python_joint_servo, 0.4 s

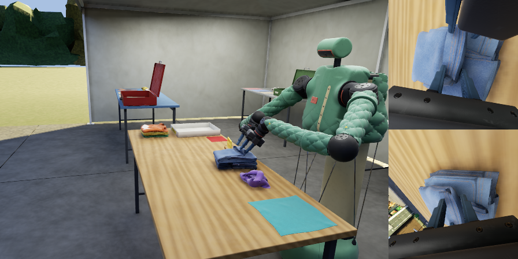R joints 35 39 -54 134 -156 95 164, 628 -100 104, 58 8 -81, -81 17 -56, 31. L joints 69 38 -89 127 38 -70 -12, 647 -17 103, 49 -32 -81, -81 17 -56, 31. Torso joints 680. Base. Camera 1439 1424 644, -30 -92 -25, -95 30 3
right.servo_j([0.614, 0.679, -0.936, 2.331, -2.727, 1.661, 2.868])
right.gripper.move(0.031)
left.servo_j([1.203, 0.669, -1.557, 2.213, 0.670, -1.228, -0.209])
left.gripper.move(0.031)
torso.move(0.680)
base.move(0.000, 0.000, 0.000)

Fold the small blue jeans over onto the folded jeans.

right.servo_j([0.629, 0.663, -0.897, 2.343, -2.620, 1.721, 2.878])
right.gripper.move(0.061)
left.servo_j([1.233, 0.667, -1.539, 2.222, 0.791, -1.264, -0.223])
left.gripper.move(0.062)
